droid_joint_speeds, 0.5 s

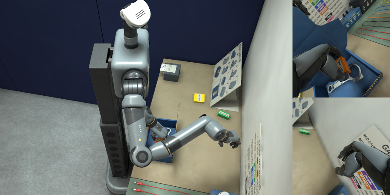R joints 2 57 -12 120 49 -62 11, 529 -299 1105, 0 0 -100, 93 38 0, 32, tips 17 23 123, 26 71 125, 6 71 125, -15 71 121. L joints -20 1 -80 89 -50 -63 60, 194 -186 925, 1 0 -100, -91 42 -1, 55, tips 16 -11 124, 27 -83 125, 6 -83 125, -14 -43 56. Torso joints 878. Base. Camera 177 -1084 2406, -4 64 -77, 100 3 -2

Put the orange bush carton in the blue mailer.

[-0.01, 0.00, 0.01, 0.00, 0.01, 0.00, 0.00, 0.67, 0.000, 0.000, 0.000, 0.000, 0.000, 0.000, 0.000, 0.000, 0.000, 0.000, 0.000, 0.000, 0.17, 0.07, 0.03, -0.21, 0.21, 0.37, -0.17, 0.58, 0.002, 0.000, 0.000, 0.000, 0.000, 0.000, 0.000, 0.000, 0.000, 0.000, 0.000, 0.000, 0.000, 0.000, 0.000, 0.000]
